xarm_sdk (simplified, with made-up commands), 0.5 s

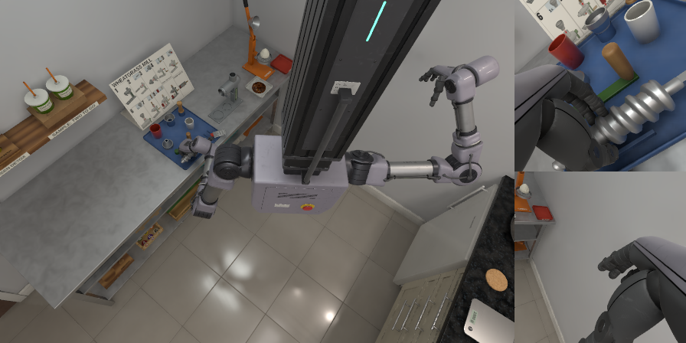R 314 -487 677, 0 -1 -100, 100 0 0, 96, tips 15 -12 123, 26 105 124, 5 106 125, -16 106 122, -40 102 103. L 383 451 44, 0 1 -100, -59 -80 0, 33, tips 15 -24 124, 23 -72 125, 5 -73 125, -13 -72 122, -32 -67 109. Base. Camera -467 182 1475, 46 -6 -88, 1 -100 7
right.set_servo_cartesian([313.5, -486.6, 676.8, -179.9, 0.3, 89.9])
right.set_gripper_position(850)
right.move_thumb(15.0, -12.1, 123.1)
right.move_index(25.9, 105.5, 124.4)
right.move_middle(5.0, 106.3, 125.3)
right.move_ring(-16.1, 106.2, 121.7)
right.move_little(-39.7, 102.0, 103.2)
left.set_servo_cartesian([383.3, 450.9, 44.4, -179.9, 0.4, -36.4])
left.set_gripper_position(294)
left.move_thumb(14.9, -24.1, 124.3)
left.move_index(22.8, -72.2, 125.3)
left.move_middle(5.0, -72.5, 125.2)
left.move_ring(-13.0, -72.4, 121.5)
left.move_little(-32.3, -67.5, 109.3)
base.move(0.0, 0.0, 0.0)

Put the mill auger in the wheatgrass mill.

right.set_servo_cartesian([313.9, -486.3, 676.8, -180.0, 0.3, 89.9])
right.move_thumb(15.0, -12.0, 123.1)
right.move_index(25.9, 105.4, 124.4)
right.move_ring(-16.1, 106.2, 121.8)
left.set_servo_cartesian([476.1, 429.7, 125.2, -180.1, 0.1, -36.4])
left.set_gripper_position(164)
left.move_thumb(21.0, -71.1, 100.3)
left.move_index(20.8, -44.3, 115.5)
left.move_middle(5.0, -57.9, 120.2)
left.move_ring(-12.2, -65.3, 119.8)
left.move_little(-32.7, -65.3, 108.7)
base.move(-0.1, 0.2, 0.0)
